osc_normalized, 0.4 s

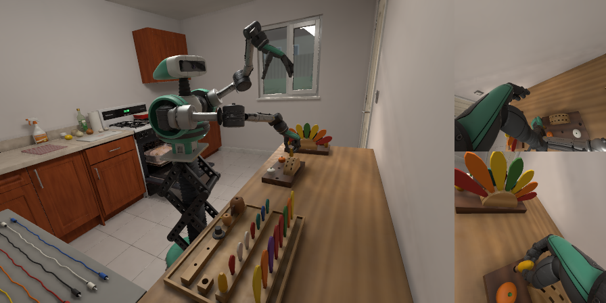R 570 130 976, 0 0 -100, 93 36 0, 14, tips 14 30 124, 23 59 126, 6 59 125, -10 43 56, -22 42 51. L 491 -40 1393, 0 0 -100, -100 0 0, 96, tips 15 12 123, 21 -106 124, 4 -106 125, -13 -107 122, -28 -104 102. Base. Camera 512 -1071 1402, -25 91 -33, 97 23 -8

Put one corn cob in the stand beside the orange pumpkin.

[0.008, -0.001, -0.050, 0.000, 0.000, 0.000, 0.99, 0.000, 0.000, 0.000, 0.000, 0.000, 0.000, 0.000, 0.000, 0.000, 0.000, 0.000, 0.000, 0.000, 0.000, 0.000, 0.000, 0.000, 0.000, 0.000, 0.000, 0.000, -1.00, 0.000, 0.000, 0.000, 0.000, 0.000, 0.000, 0.000, 0.000, 0.000, 0.000, 0.000, 0.000, 0.000, 0.000, 0.000, 0.000, 0.000, 0.000]
